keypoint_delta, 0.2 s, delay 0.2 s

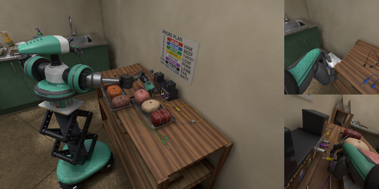R 117 875 1256, 41 91 -4, 37 -21 -90, 1, tips 18 35 106, 24 56 107, 6 46 62, -10 43 55, -22 42 50. L -616 662 1639, 59 81 -6, -4 -4 -100, 11, tips 17 -28 106, 17 -66 108, 6 -44 74, -10 -40 66, -21 -39 60. Base. Camera 905, 0 57 82, 100 0 0

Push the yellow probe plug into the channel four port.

R517508505498500488493501495t502509496i498489493m500500500r500500500l500500500 L500500500t499500500i500501500m499500500r500500500l500499500 B500500500
